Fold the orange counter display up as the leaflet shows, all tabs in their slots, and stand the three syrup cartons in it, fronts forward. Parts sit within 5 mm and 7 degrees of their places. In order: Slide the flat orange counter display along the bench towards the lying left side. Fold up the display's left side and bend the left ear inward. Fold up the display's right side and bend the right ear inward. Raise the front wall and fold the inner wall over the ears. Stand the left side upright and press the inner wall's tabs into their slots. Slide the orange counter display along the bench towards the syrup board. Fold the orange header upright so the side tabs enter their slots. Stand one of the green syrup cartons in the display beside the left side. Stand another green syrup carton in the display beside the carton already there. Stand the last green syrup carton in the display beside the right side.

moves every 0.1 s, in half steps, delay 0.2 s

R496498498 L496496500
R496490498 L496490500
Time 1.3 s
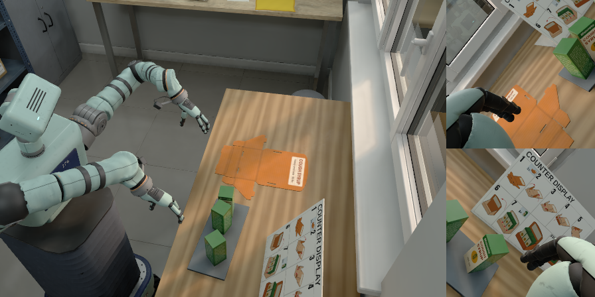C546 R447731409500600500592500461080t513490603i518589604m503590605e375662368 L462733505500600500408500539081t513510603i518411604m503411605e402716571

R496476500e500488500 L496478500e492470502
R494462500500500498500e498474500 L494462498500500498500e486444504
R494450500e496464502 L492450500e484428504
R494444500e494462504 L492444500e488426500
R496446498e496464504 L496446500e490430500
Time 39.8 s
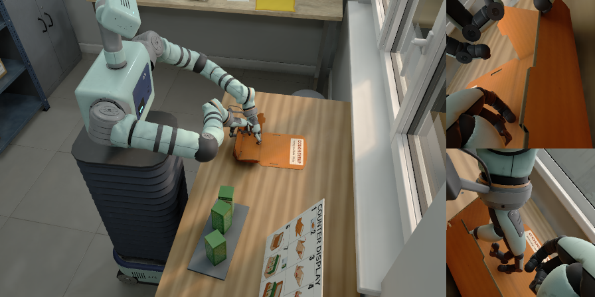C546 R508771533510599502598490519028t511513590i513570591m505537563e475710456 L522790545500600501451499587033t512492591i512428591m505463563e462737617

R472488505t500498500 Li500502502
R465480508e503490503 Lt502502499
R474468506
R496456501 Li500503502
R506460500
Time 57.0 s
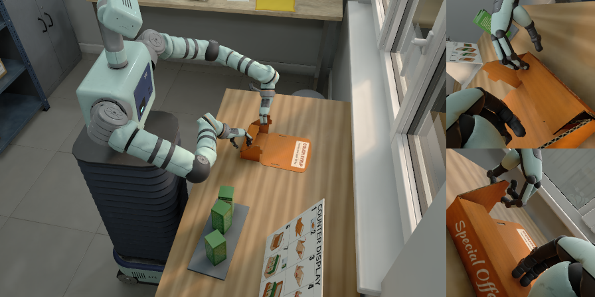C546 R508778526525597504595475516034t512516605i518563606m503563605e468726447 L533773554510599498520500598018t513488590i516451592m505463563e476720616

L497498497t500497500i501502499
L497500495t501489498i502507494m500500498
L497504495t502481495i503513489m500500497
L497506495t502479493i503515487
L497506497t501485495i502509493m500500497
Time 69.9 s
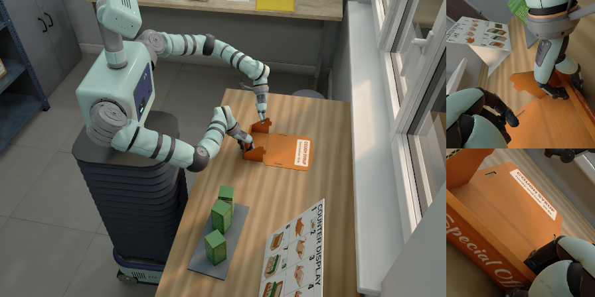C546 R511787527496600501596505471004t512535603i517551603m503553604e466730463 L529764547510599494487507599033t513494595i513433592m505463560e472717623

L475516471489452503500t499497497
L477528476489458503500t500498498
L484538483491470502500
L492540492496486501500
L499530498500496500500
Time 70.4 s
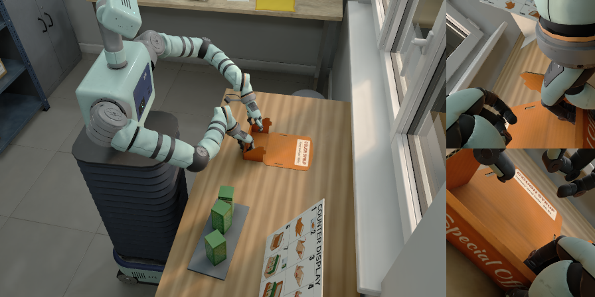C546 R511787527496600501596505471004t512535603i517551603m503553604e466730463 L522769539510599487445516582031t512491591i513431591m505463562e466724625

hold
hold
hold
L502508500
L502514500
R498504501 L502520500500502498500
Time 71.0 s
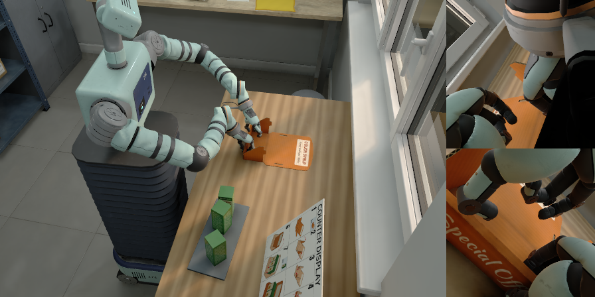C546 R511787527496600501596504471004t512535603i517551603m503553603e466730463 L521775538510599486440517578031t513491591i513431591m505463562e464729624

R498504501503498503500 L504524499
L504526499
Ri500493498 L505528497
L507528496
L509528496
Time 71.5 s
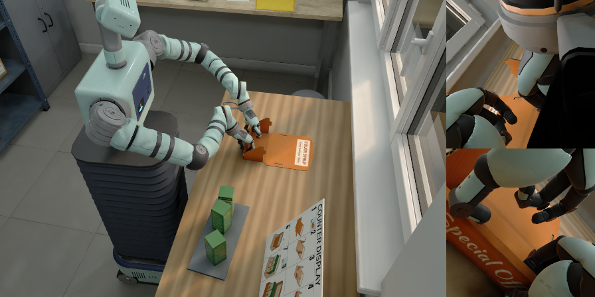C546 R512787526497600498595503470004t512534603i518550603m503552603e466730464 L520777539507599487440515579031t513491591i513431591m505463562e465728623

Rt504520491i499495499m500499500 L510530494
L510530494
hold
L512528495
hold
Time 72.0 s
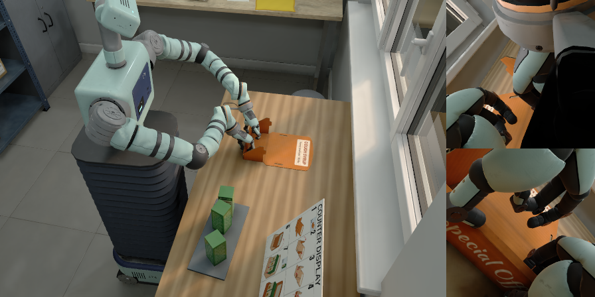C546 R512787526497600497595501470004t513533604i518549602m503551603e466730465 L520779539505599487441514579031t513491591i513431591m505463562e465728623

Lt500501500
L512524495
L509512496
L505500497497496487500
Rt504521490i499495500 L502492499493500494500
L501486502487506501500
L501486502484512506500
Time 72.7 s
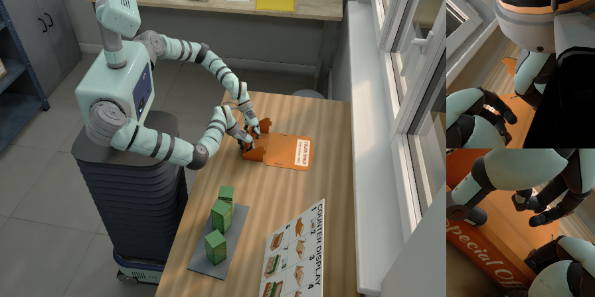C546 R512787526497600498595502470004t512534603i518550602m503552603e466730464 L520778539506599487441514579032t513491591i513431591m505463562e465728623

Ri500493498m500497499 L503492503485514511500
L505494503487512511500
L504496501487510509500
L502496499492506506500
L500496500498502501500
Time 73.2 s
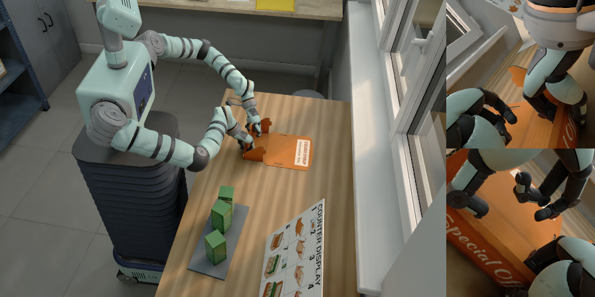C546 R512787526495600501596505471004t512535603i517551603m503553603e466730463 L520776539497597476447519582032t513491591i513431591m505463562e466724625

hold
L498498500
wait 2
L498498500
L496498499
hold
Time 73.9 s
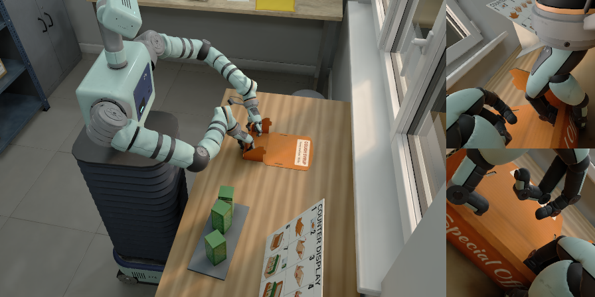C546 R512787527495600502596505472004t512535603i518551603m503553603e466730463 L521776539493596472449521583032t513491591i513431591m505463562e466724625

hold
hold
L500504500
L500510500
L498512500
L498512500
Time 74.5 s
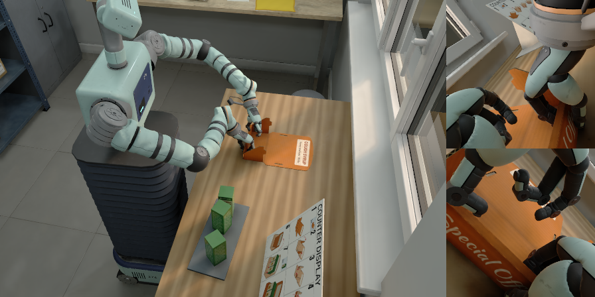C546 R512787527495600502596505472004t512535603i518551603m503553603e466730463 L521776539493596472449521583032t513491591i513431591m505463562e466725625

L499512498
L499518498
L499520498
L497524497
Rt503518491 L497526497
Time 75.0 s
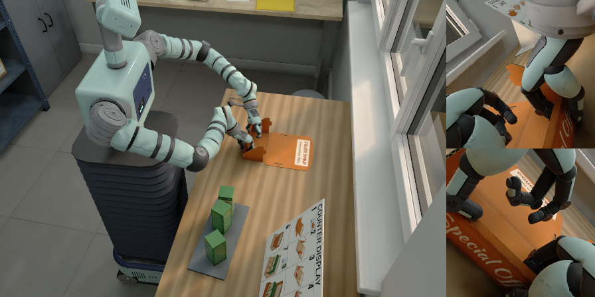C546 R511787527495600502596505471004t512536603i518552603m503554604e466730463 L521778539493596472449521583031t513490591i513431591m505463562e466726624

L497528497
hold
L497526495
Lt499503501
Lt498504501
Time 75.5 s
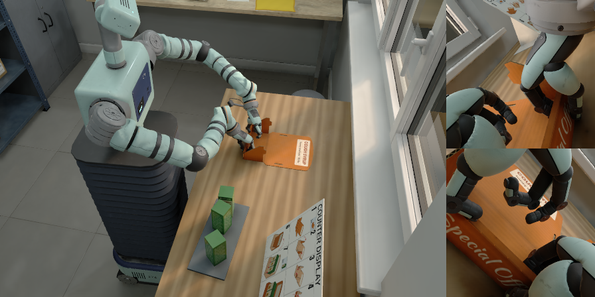C546 R511787527495600502596505472004t512536603i518552603m503554604e466730463 L521779540493596473449519584030t514489590i513431591m505463562e466726623

L497524495
L495508495
L495486495t497504501
L501446494496500499500
L508412492500494500500t500501500
R487504501 L534424480514478503500t501498500
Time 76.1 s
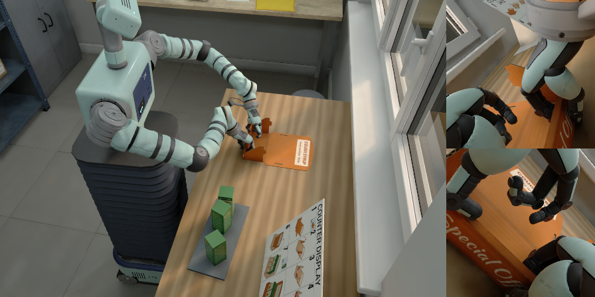C546 R512787527495600502596505472004t512535603i518551603m503553603e466730463 L521776539492596473449519584033t512492591i513431591m505463562e466725624

R477504502 L567452464525462506500
R464506505e496508501 L589480453533452507500
R450506508 L595504450535448507500
R442506510 L591528453532452504500
R437506513 L582550461528462503500
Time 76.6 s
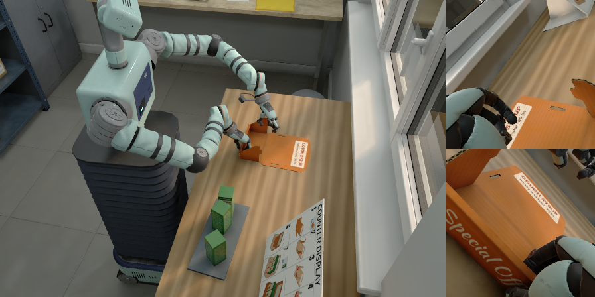C546 R507787528496600502596505472004t513536603i518552604m503554604e465731462 L537764532493599490426501567031t512491591i513431591m505463562e479713615

R437506513 L563572473518478501500
R441506512 L541584486509490498500
R454506511e490512506 L524570494
R469506507 L516550496
R481506503 L506526500
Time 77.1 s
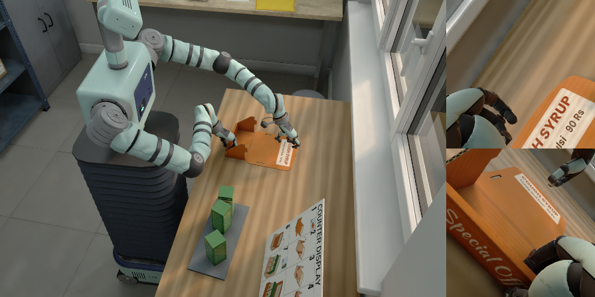C546 R492787531496600502596504472004t513536603i518553604m503554604e461737462 L555781524490599505412489546031t512491591i513431591m505463562e488717586

hold
hold
Rt501517492m501495499 L496498499
hold
hold
L498498491500504500500
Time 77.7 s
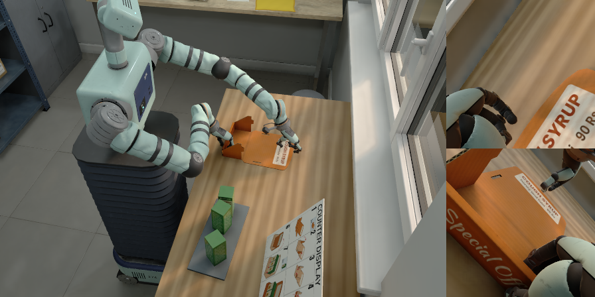C546 R490787531496600502596505471004t513536603i518553604m503554604e461738463 L557786524491599505412489546031t512491591i513431591m505463562e487720581

L498498483500508500500
L499506481500508500500
L500514485500508500500
L498516491
L496512499
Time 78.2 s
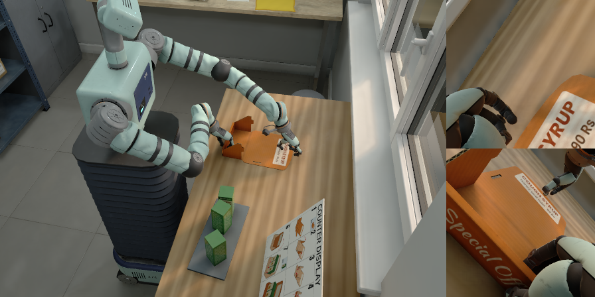C546 R490787531496600502596505471004t513536603i518553604m504554604e461738463 L557787521491599506414489551031t512491591i513431591m505463562e487720577

L491506502
L484500504
L480498507
L480498507
L484498504
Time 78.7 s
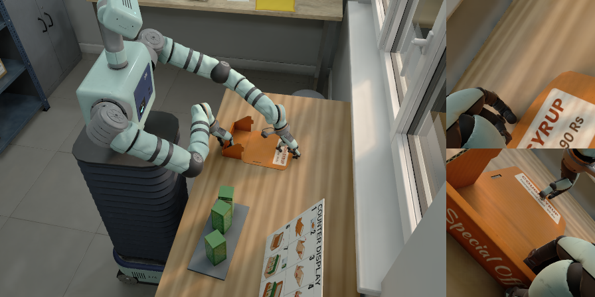C546 R490787531496600502596505472004t513536603i518553604m504554604e461738463 L555790521491599506415490552031t512491591i513430591m505463562e487722577

hold
R496506499 Li500503500
Li500504500
Li500505500
hold
L493500502i501506500
hold
L493502502t500500499i501507499
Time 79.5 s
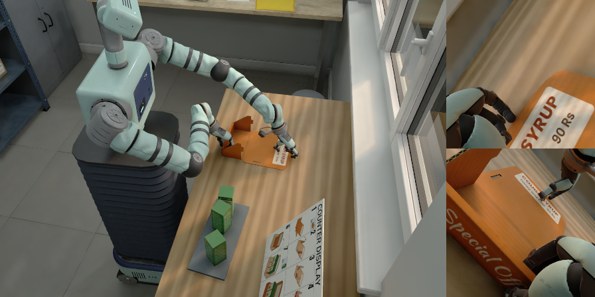C546 R490787531495600502596505472004t513536603i518552604m504553604e461738463 L553790521491599505415490552033t512491591i512428591m505463562e486722580

Li501508499
hold
R497506497 Li501509499
R497506489500498500500 L494502499500498500500
R496506476500494500500 L494502492500494500500i501510499
R494506457498488501500 L491502485500490502500
R494506443498484501500t501520490m500498499 L491500479502486500500
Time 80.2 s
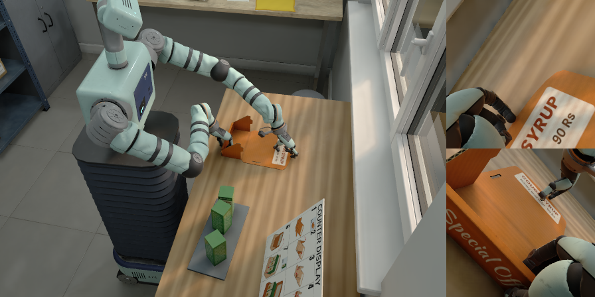C546 R489787531495600502596505472004t513535603i518551603m504552604e461738462 L553790521492600505414490551032t513491591i513429591m505463562e486723581

R495506433500484500500 L490500475502482501500
R496506429500484500500e501480424 L490502475500482500500
R495504431498482500500i500494499 L490502475500482500500
R495504433498482501500 L488500476502482500500
R495506433498482501500 L485500478501484502500i501507500e500496477
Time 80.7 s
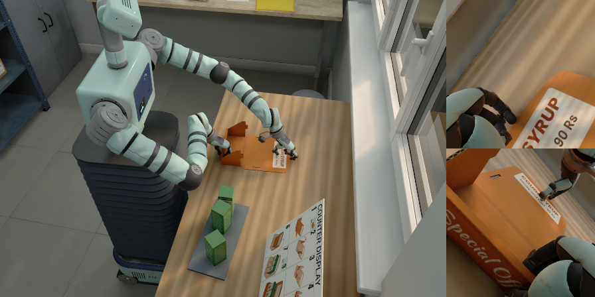C546 R487787518495600502599505486004t513534604i518550603m504551603e461735446 L552790517491600504408490538031t512491591i513431591m505463562e486723576

R497506433498482500500 L484500475500484502500
R497506433498482500500 L484500475500482500500
R497506433500482502500 L482502475500482500500
R496506435500482502500e481462437 L480502474500484502500
R497506439498484500500e481464446 L481502477500486502500
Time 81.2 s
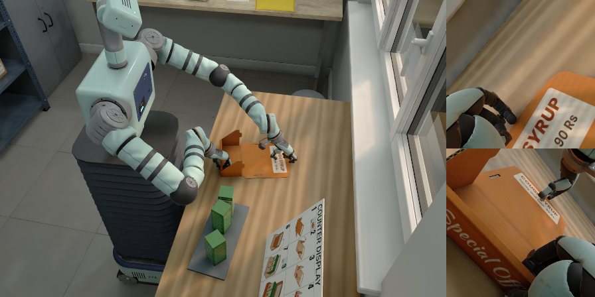C546 R486787502495600500600505501004t513534604i518550604m504552603e458729426 L550790512490600502403490524031t512491591i513431591m505463562e486723571

R497506454498488500500 L482502481500488500500
R500506469498492501500 L485502486502492500500
R501506482
L493502494500500502500
R501506496500498500500
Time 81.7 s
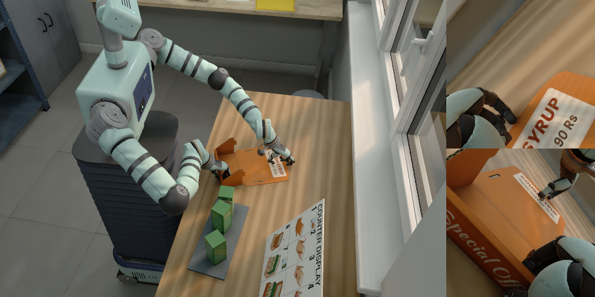C546 R485787488495600500599505516004t513534604i518550604m504552603e453721413 L547790507491600501401491509031t512491591i513431591m505463562e485723566

hold
hold
L488500497
L485500500500500502500i501506499
L488498499
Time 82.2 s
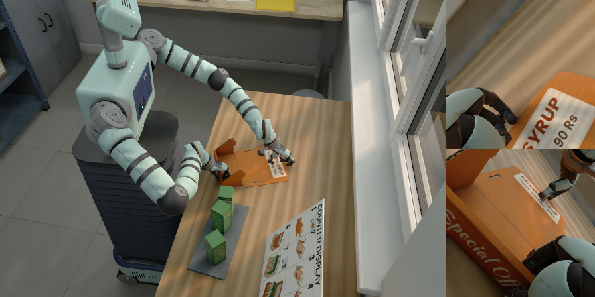C546 R485787487495600500598505517004t513534604i518550604m504552603e453720412 L547790507490600501401490508031t512491591i513431591m505463562e485723566

L490494498
L490490498500502500500i502510499
L492486498i502511498
L492484498500500498500
L493480496499500498500i502512497
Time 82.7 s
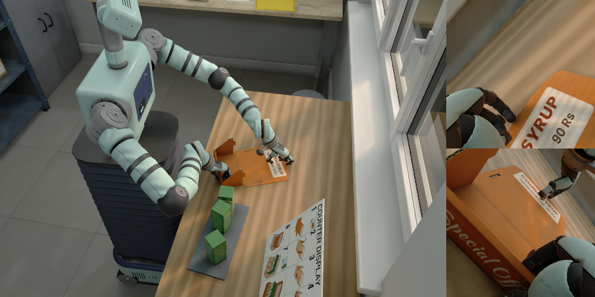C546 R485787487495600500598505517004t513534604i518550604m504552603e453720412 L546789507490600501401490508033t512491591i512427592m505463562e485723568

L491472496499502498500i502513497
L488462497499502496500
L485452496500502494500i502513497
Rt500522489i499496499 L479444493500502494500i502513497e511480521
L471432493498500491500i502514497
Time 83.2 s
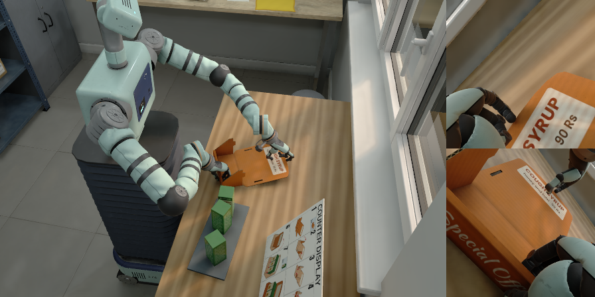C546 R485787487495600500598505517004t513534604i518550603m504552603e453720412 L545783507493600501401493508032t512491591i512428592m505463562e486722572

L463426491499500489500
L454424488499502489500
L445426488500502492500i502513497
L435432487500502492500
L427438485501502490500i502511498e505484505
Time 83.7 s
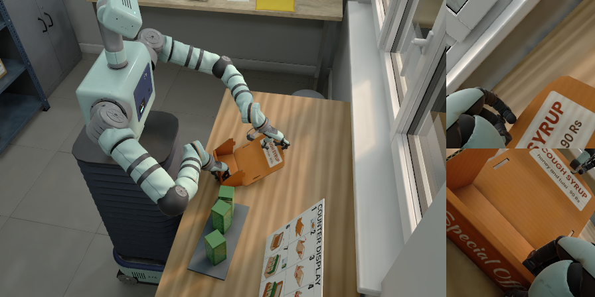C546 R485787487495600500598505517004t512534604i518550603m504552603e453720412 L539764506503600499400503508031t512491591i513430591m505463562e489717579

L423450484501502490500e504488499
L421460486500500492500i501507500e502496492
L425472487500500494500i501505501
L429482486500502494500i500503502
L439492488501502494500i500502503
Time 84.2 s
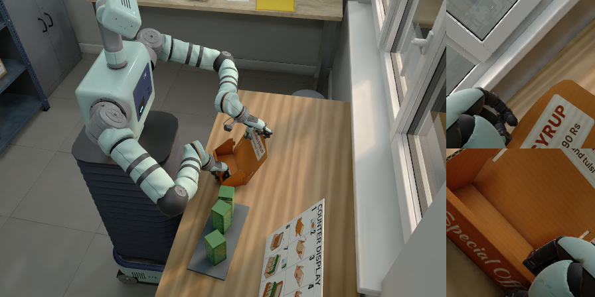C546 R485787487495600500598505517004t512534603i518550603m504552603e453720412 L523748503514599499401514508028t512491591i514436588m505463562e490713580

L449498491501500496500i499500503
L456502493500500498500i499499503
L464504495i499499503
L470506496502500500500i500499503
L474506497502500499500
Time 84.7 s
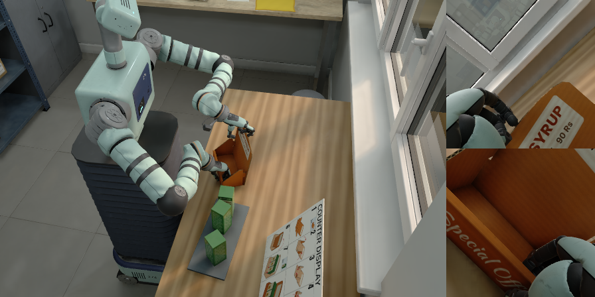C546 R485787487495600500598505517004t512534603i518551603m504552603e453720412 L506743499522598498403522508029t512491591i513434590m505463562e489715575

L476508496i500501502
L480508497500500500500
L480508497
L480508497
L486508498501500502500i501507501
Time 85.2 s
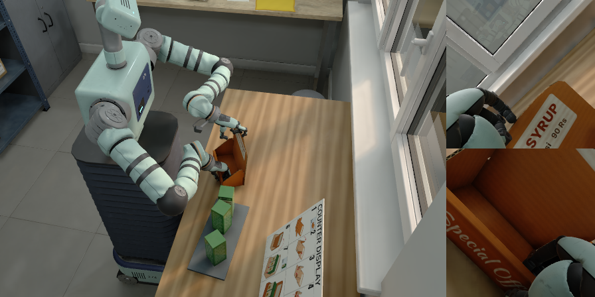C546 R485787487495600500598505517004t512534603i518551603m504552603e453720412 L500742498525597498403525508033t512491591i512427592m505463562e489716572

Li501508500
hold
Li501509500
hold
Rt501516493i500496499m500499500 L498504501i501508500
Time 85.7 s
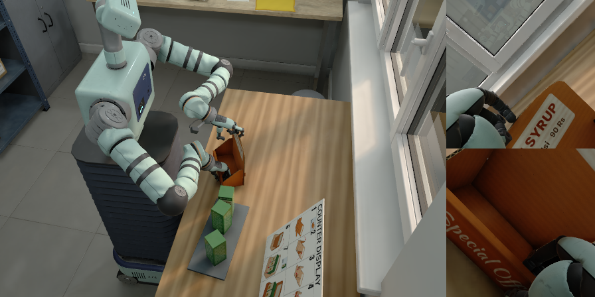C546 R485787487495600500598505517004t512534603i518551603m504552603e453720412 L497742498526597498404526508032t512491591i512428592m505463562e489716570

R503502497t500506498i500499500 L498492501
R503500497t500499500i500501500m500501500 L498474501e515458500
R500500500i500501500m500501500 L504448509500502502500i500499500e525418508
R496498501t500498500i500502500m500502500 L510434525501506502500i499495500e524412529
R496486501i500503500m500503500 L526450560501510502500e509464577
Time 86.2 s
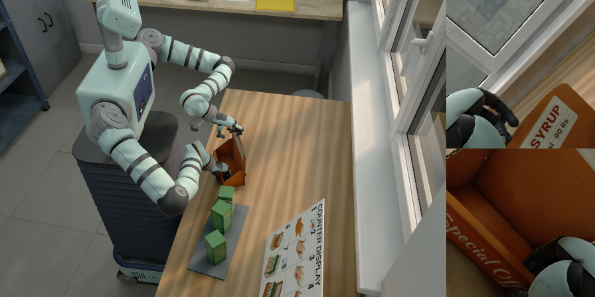C546 R486787487495600500598505517007t512533604i518551604m504553604e453720412 L498739498524597498403524508028t512491591i513436591m505463562e490712570

R497472503t500492500i500507501m500507500 L543472592501516504500
R499450504500492494500t500483500i500514501m500513501 L553484609501520504500
R500432502502486486500t500479501i500518502m500517502 L555490613501520504500e457536642
R500418498504482485500t500478500i500520501m500519501 L556492611503520505500e445524633
R501410496504480485500t500482500i500516500m500516500 L555492607503520503500
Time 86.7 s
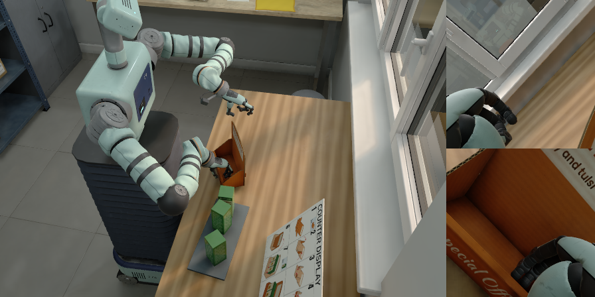C546 R486781487497600500598503519022t512525604i518559604m504560604e453717411 L507730516521598496404521520031t512491591i513431591m505463562e490705594

R504398493503482488500i500509500m500508500e498422475 L556488605503520503500
R502392492501486496500i500502500m500502500e500410477 L553490607503520503500
R502390492500486498500i500498500m500499500e492408482 L553490607503520505500
R503390495500486498500 L555490607501520504500
R503396495500488498500m500499500 L555492607501520502500
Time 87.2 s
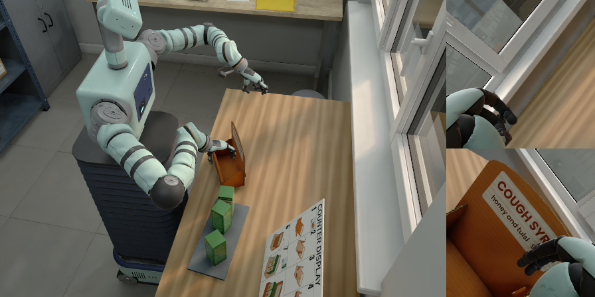C546 R487752485508600503593492536067t512500604i518580606m504580605e452699403 L523727549515599494410516540031t512491591i513431591m505463562e473706627

R502406492500490498500 L555490607503520503500
R500430494500492498500 L552490602503520503500
R499456496 L548490593501518502500e490498508
R500478498502498500500 L536492569501514502500e500508498
L522494543502510500500e505504495
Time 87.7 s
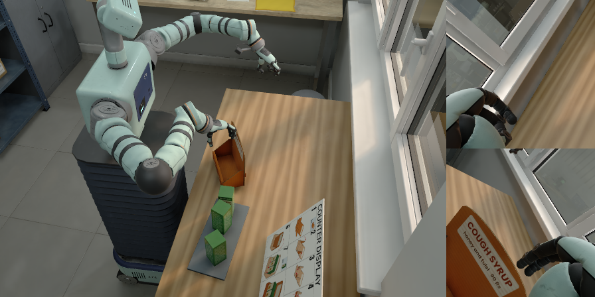C546 R488730484510599504589489545066t512500604i518578605m504579605e447678399 L537726575510599493417512555031t512491591i513431591m505463562e460699639

L508496518
L499498504
L496498499502500500500
L497496497
hold
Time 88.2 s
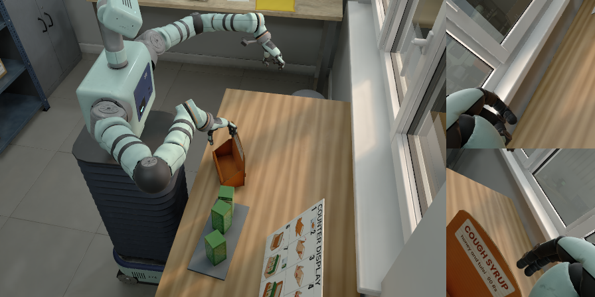C546 R488727484509599505588489545066t512500604i518578605m504579605e446676399 L543725586508599493421511561031t512491591i513431591m505463562e460700640

hold
hold
R497498497
R495498497
hold
hold
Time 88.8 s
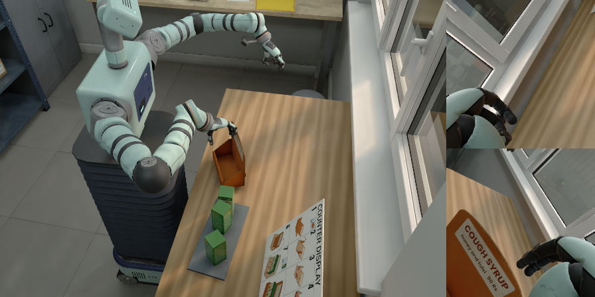C546 R488727484509599505589489545066t512500604i518578605m504579605e446677399 L543725586508599493421510561031t512491591i513431591m505463562e460700639

hold
B498498495
B491490482
R495496497 B483481465
B475473450
B470468441
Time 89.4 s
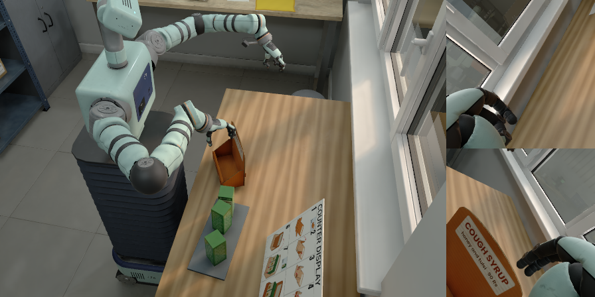C546 R486728482509600504590490543066t512500604i518578605m504579605e441676396 L544726583507599493423510563031t512491591i513431591m505463562e461700636

B469467439
B472470444
L505504510 B478476455
B486485472
R512500512498500502500 B495495489
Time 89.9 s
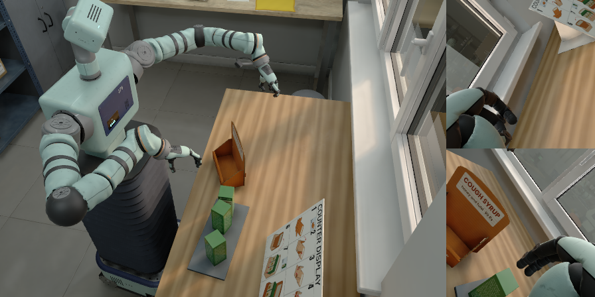C546 R456727449511599503597489524066t512500604i518578605m504579605e396676377 L533724536507599492438510578031t512491591i513431591m505463562e466700608

hold
hold
hold
hold
hold
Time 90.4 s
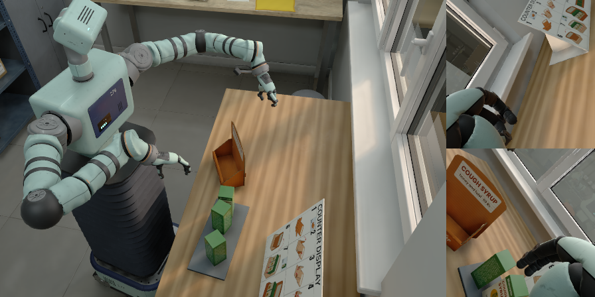C546 R451728445510600502598490519066t512500604i518578605m504579605e386677374 L532726528505599491441510580031t512491591i513431591m505463562e467700601

R492496498
hold
hold
hold
Re500512498
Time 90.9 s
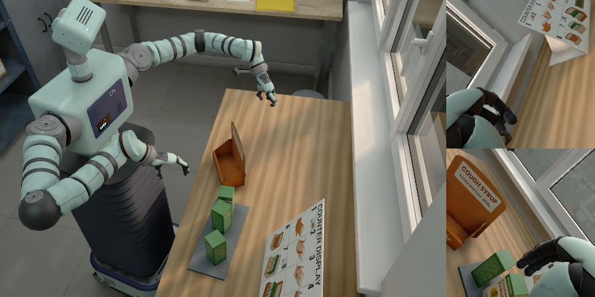C546 R449727444510599502598489519066t512500604i518578605m504579605e385676374 L531725527506599491442510580031t512491591i513431591m505463562e466700601

Re502544496
Re504576496
Re504596498
Re506606506
Re511608518
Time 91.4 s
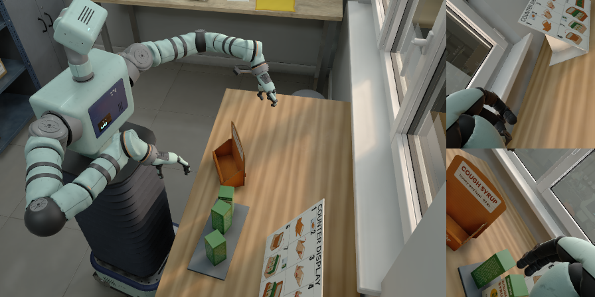C546 R450727444510599502598490519066t512500604i518578605m504579605e386685374 L531725527506599491442511580031t512491591i513431591m505463562e466700601

Re511610526
Re513614538
Re518614551
Re520610563
Re516580556
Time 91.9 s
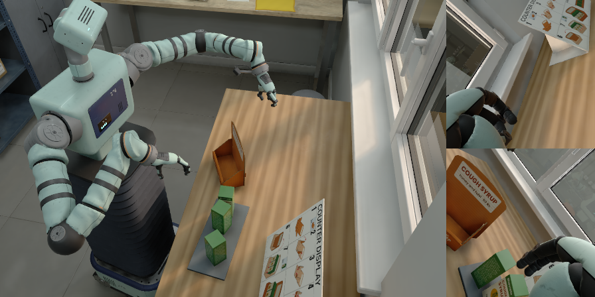C546 R450727444510599502598490519066t512500604i518578605m504579605e388714379 L531725527506599491442510580031t512491591i513431591m505463562e466700601

hold
hold
hold
hold
R512500496500508500500
